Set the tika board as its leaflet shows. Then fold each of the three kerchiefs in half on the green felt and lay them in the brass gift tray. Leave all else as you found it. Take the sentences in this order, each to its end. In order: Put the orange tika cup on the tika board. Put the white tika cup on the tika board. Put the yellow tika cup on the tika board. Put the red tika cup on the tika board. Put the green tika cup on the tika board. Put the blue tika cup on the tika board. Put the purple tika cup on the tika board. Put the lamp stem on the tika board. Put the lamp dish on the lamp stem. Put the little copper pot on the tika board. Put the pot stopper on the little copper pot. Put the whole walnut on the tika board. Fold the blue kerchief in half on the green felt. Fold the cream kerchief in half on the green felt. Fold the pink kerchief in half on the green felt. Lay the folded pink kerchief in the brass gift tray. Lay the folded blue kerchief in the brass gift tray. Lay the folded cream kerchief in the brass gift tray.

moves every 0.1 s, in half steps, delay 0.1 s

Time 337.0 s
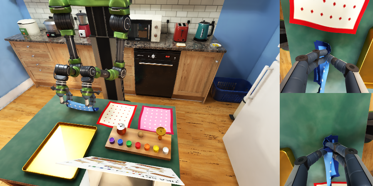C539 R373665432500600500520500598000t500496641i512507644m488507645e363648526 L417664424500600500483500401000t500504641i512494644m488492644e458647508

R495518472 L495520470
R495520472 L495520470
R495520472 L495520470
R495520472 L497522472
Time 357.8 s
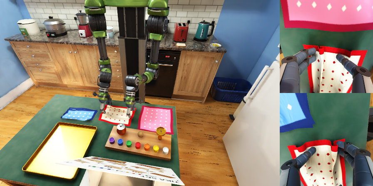C539 R440677430501600501527499596054t500464646i512534647m488535647e427649526 L485677419500600501476502403052t500535646i512465647m488466647e529649506

Rm500499499 Lt500503500
Rt500498500
hold
R500500500
R500498500t500499500 L500496500
R500492500502498500500 L500492500500498500500
R500484500 L500484500t500501500
R500474500t500501500i500498499m500499500 L500476500t500499500i500502500m500502500
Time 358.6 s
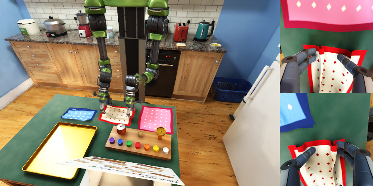C539 R440677430501600501527498596054t500463645i512534647m488534646e427649525 L485677418500600502476502403054t500537646i512466647m488466647e529649506

R500468498t500503499i500497499m500498500 L500470498t500497500
R497466496t500501500i500499500m500500501 L499470496t500499500i500501500m500501500
R497468492t500505500i500496500m500496500 L496472490t500495500i500504500m500504500
R496474489i500496500m500495500 L496480487502500500500t500495500i500505500m500505500
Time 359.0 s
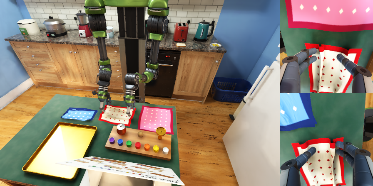C539 R440674429501600502526498596051t500464645i512532646m488533646e427649523 L485674418500600502477502403051t500536646i512467647m488467647e528649504

R495482485t500505500i500495500m500495500 L495486481t500495500i500505500m500505500
R495490483t500505500i500495500m500495500 L494492477t500495500i500505500m500505500
R497496480t500505500i500495500m500495500 L494496477t500495500i500505500m500505500
R497502480t500505500i500495500m500495500 L494498477t500495500i500505500m500505500
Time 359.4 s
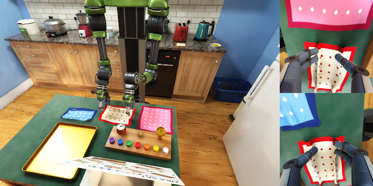C539 R439670427501600502526498596041t500470645i512528646m488528646e428649520 L484671415500600502477502403041t500530646i512472647m488473647e526648501

R497506482502498500500t500505500i500496500m500495500 L495502481t500495500i500505500m500504500
R496508487t500505500i500496500m500495500 L497506484t500496499i500503499m500503499
R497510492t500505500i500496500m500496500 L498508490t500499500i500501500m500501500
R500514498t500501500i500499500m500499500 L499512496t500496499i500503499m500503499
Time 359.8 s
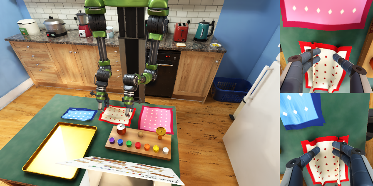C539 R439670424501600503526497597029t500476645i512522646m488522646e428648517 L483671411500600503477503403030t500524646i512477647m488478647e524648498

R501518504t500507498i500495499m500495499 L501514504t500488496i500509497m500509497
R502520510t500501500i500499500m500499500 L502516512t500496500i500503500m500503500
R502518512t500506498i500496499m500496499 L503516516t500494498i500504499m500504499
R504518511t500498501i500501501m500501501 L503516518t500504502i500497502m500497502
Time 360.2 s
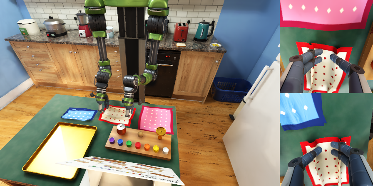C539 R439673424501600503525497597020t500481644i512519646m488518646e428648518 L483673411500600503477503403016t500517643i512483645m488483645e525648498

R504516511t500503499i500497499m500497499 L505516517i500498501m500498501
R502516512t500498502i500501501m500502501 L505514517
R502512510t500499501 L505512515
R501510508t500498501 L502510514
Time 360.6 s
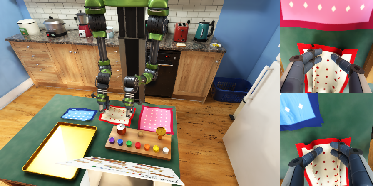C539 R439676425501600503526497597018t500482644i512518646m488517646e428649520 L484676413500600502477502403021t500519645i512481646m488481646e526648501

R501508506m500501500 L502510510
R501508504 L501508508
L501506504
hold
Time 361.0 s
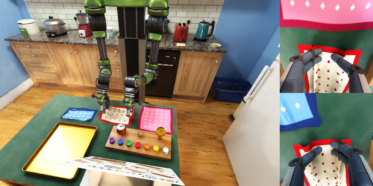C539 R439677426501600503526497597022t500480645i512519647m488519647e427649522 L484677415500600502477502403022t500520645i512481646m488481646e527649503

Lt500499500
Lt500496499i500503499m500503499
Lt500494498i500504499m500504499
Rt500499501
hold
